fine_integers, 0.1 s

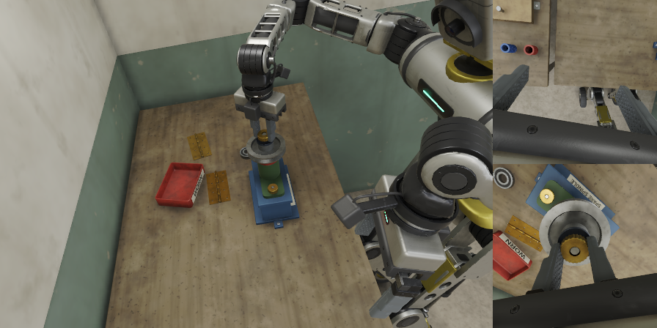R 431 -168 1018, 0 0 -100, -72 70 0, 31. L 387 310 1168, 27 -7 -96, -26 -97 0, 110. Base. Camera 543 540 1648, -5 -70 -71, -97 21 -14
43140,-16820,101751,-12184,28931,-5,3070,38719,30959,116790,30520,-3977,4289,11000,0,0,0

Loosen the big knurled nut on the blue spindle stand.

43140,-16821,101651,-12167,28941,-3,4370,38716,30970,116756,30517,-3976,4285,11000,3,-2,0
